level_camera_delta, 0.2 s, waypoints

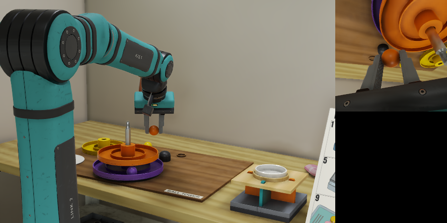R -38 366 1497, -2 90 44, -100 0 -5, 28. Camera 507, 0 21 98, 100 -1 0

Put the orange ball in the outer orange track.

R462499442499486501498
